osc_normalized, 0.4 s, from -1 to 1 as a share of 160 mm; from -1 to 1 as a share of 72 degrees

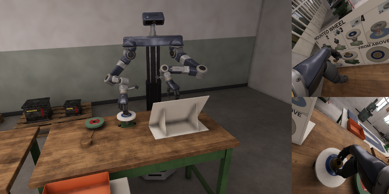R 481 -217 123, -1 -1 -100, 100 2 -1, 33, tips 14 22 125, 24 71 125, 6 70 125, -10 40 66, -21 39 60. L 404 151 202, 0 0 -100, -76 -65 0, 66, tips 15 -6 124, 24 -87 125, 6 -87 125, -9 -40 66, -21 -39 59. Base. Camera 1797 12 782, -92 -5 -38, -4 100 -3

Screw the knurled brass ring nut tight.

[0.003, 0.001, 0.000, 0.001, -0.004, -0.348, 0.70, 0.019, 0.147, -0.048, -0.014, -0.073, -0.018, 0.000, -0.069, -0.026, 0.000, 0.002, -0.025, 0.004, 0.003, -0.025, 0.000, 0.000, 0.000, 0.000, 0.000, 0.000, -0.37, 0.000, 0.000, 0.000, 0.000, 0.000, 0.000, 0.000, 0.000, 0.000, 0.000, 0.000, 0.000, 0.000, 0.000, 0.000, 0.000, 0.000, 0.000]
